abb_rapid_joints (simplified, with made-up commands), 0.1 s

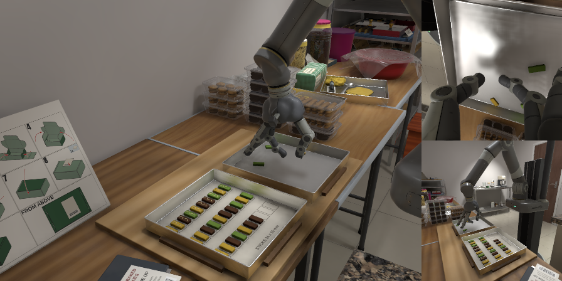R joints -23 31 -22 116 -10 53 -30, 492 -8 82, -17 -15 -97, 95 24 -21, 26, tips 0 -26 176, 30 121 160, 0 24 178, -30 124 157. Torso joints 666. Camera -60 897 608, 63 -65 -43, -72 -69 -1
MoveAbsJ [-22.9,31.1,-22.3,115.6,-9.9,53.4,-29.9], v10, fine, tool0;
g_MoveTo 25.9;
Set_thumb [0.0,-25.6,175.9];
Set_index [30.3,121.3,160.1];
Set_middle [0.0,23.7,177.8];
Set_ring [-30.3,124.5,157.1];
Set_torso [665.6];

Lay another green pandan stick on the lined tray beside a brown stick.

MoveAbsJ [-18.8,32.0,-18.0,111.8,-5.0,48.7,-40.8], v300, fine, tool0;
g_MoveTo 26.1;
Set_thumb [0.0,-25.3,176.1];
Set_index [30.3,126.1,156.4];
Set_middle [0.0,23.8,177.8];
Set_ring [-30.3,124.7,156.9];
